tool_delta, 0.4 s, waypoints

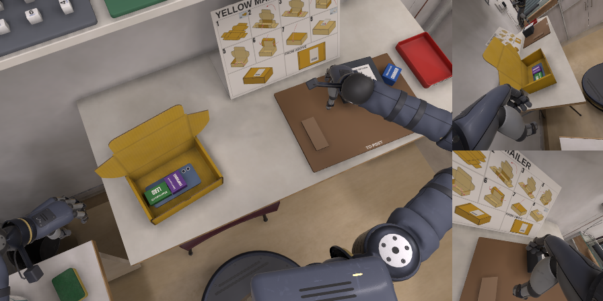R 305 937 538, 0 100 0, 11 0 99, 78, tips 15 0 124, 21 93 126, 4 93 125, -13 94 122, -28 94 107. L -378 917 145, 1 100 0, -67 1 -74, 31, tips 15 -24 124, 21 -70 126, 4 -69 125, -13 -70 122, -28 -72 109. Base. Camera 1945, 0 94 35, 100 0 0

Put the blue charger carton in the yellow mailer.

R375590497500500527500t500500500i500500500m500500500r500500500l500501500 L500500500500500500501t500500500i500500500r500500500l500500500 B500500500
